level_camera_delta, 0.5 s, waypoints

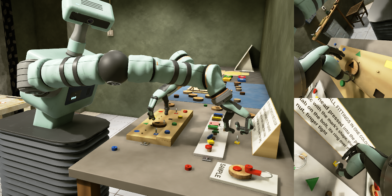R 283 288 731, 0 100 0, 93 0 -38, 7, tips 14 25 90, 15 53 91, 5 37 62. L 45 260 851, 0 100 1, 72 -1 69, 61, tips 13 -3 104, 20 -77 106, 5 -76 105. Base. Camera 1118, 0 23 97, 100 -1 0

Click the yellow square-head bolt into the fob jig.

R501525501500501500501t500500500i501500500m500500500 L500500500500500500501t500501500i500500500m500500500 B500500500
